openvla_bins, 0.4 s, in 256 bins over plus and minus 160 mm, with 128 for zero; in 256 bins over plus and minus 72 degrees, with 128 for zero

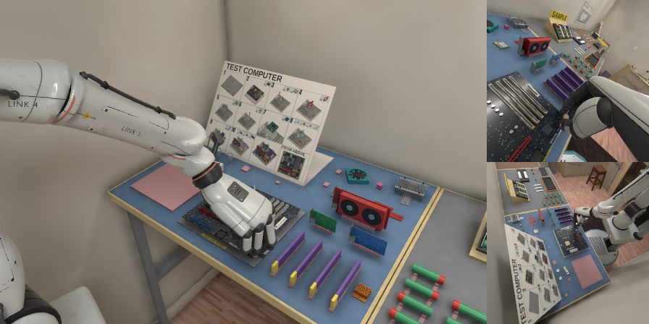R 17 188 826, 4 82 57, 90 22 -38, 7, tips 21 51 177, 34 79 178, 8 80 178, -14 57 91, -30 56 82. Base. Camera 667, -4 -83 -56

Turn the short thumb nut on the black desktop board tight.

129 128 129 131 195 172 0 128 129 127 127 127 128 128 128 127 128 129 124 127 130 125 128 128 128
